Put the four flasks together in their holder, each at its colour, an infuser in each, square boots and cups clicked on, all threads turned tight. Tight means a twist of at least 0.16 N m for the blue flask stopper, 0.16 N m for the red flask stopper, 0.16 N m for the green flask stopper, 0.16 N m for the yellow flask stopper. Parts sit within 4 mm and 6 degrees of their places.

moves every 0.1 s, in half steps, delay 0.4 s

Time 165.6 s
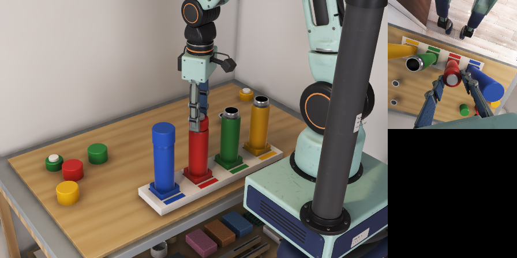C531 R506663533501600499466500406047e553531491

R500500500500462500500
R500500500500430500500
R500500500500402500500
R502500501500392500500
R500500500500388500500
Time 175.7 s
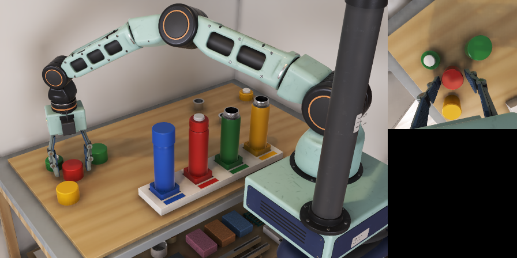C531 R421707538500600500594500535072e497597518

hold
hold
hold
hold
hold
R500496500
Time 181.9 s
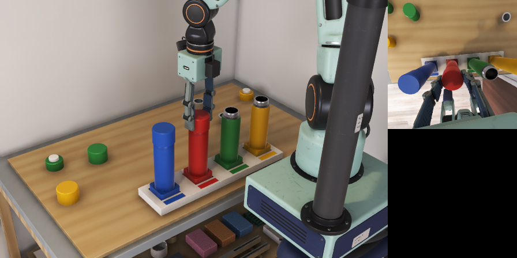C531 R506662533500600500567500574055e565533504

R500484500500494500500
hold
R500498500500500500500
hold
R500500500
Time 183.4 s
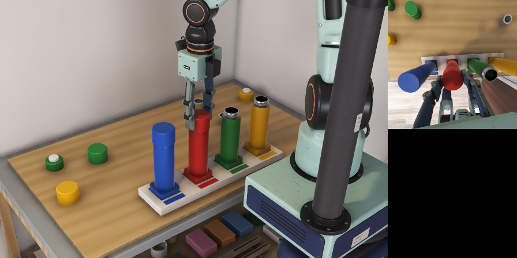C531 R506662533500600500564500577054e565533504

hold
hold
R500508500
R501522498
R501544498
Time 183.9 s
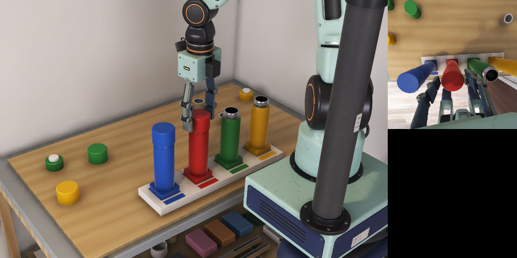C531 R506662533500600500564500577074e565533504

R500566500e480528553
R500580500
R500584500
R498570499
R501550498
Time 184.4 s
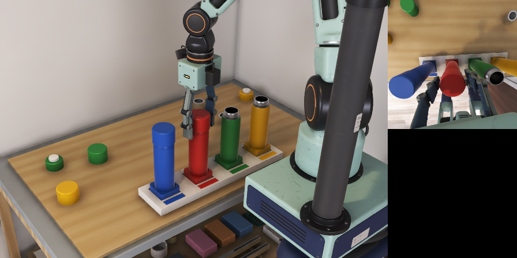C531 R506669533500600499564500577074e563535508

R502526501
R500508500
hold
R500500500
hold
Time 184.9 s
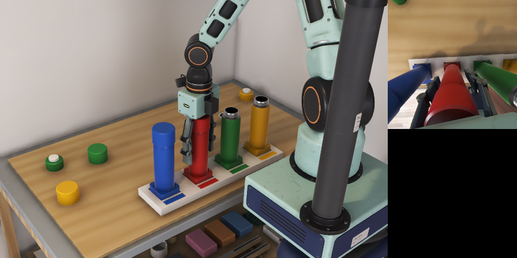C531 R506688532501600499564500577074e554544521

R500500500500500500475
hold
hold
hold
hold
hold
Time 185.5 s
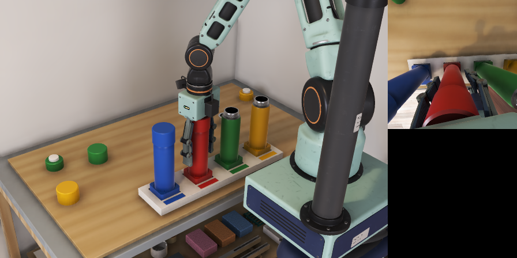C531 R506688532500600499564500577071e553544521

R500506500
R500516500
R503524499
R503528499
R501530498
hold
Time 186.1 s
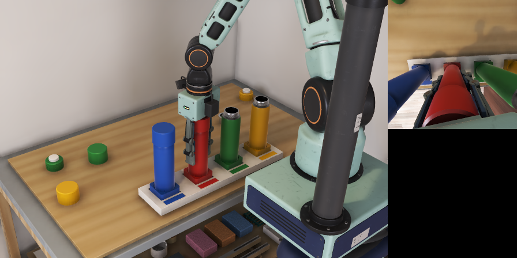C531 R506689532500600500564500577051e553544521

R501522498
R501510498
R501504498
R501504498
hold
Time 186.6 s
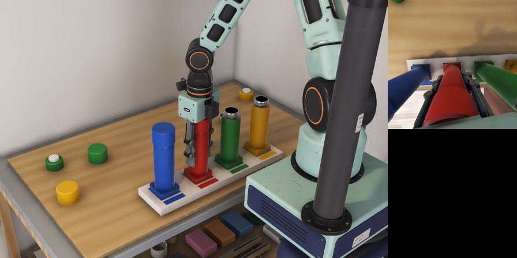C531 R506690532500600500564500577050e552545522

hold
R500504500498500499520
hold
hold
hold
hold
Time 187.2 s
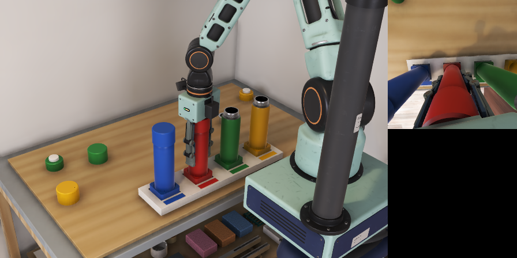C531 R506690532500600500564500577050e552545522

hold
R502494501
R502474501
R501448498
R501426498e546466462
R500416500e547464453
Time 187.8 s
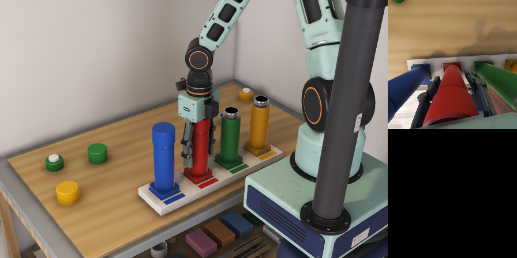C531 R506690532500600499564500577071e552545522

R499416502e539466446
R500428500e530472450
R500450500
R500472500
hold
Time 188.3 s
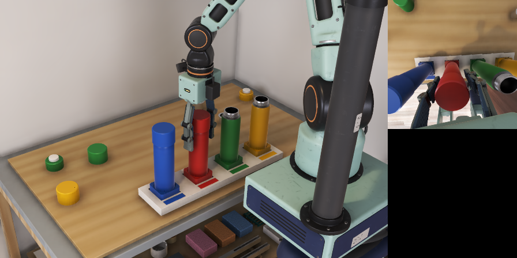C531 R506674533500600500564500577071e561538513

R500498500
hold
hold
R500500500500500500476
hold
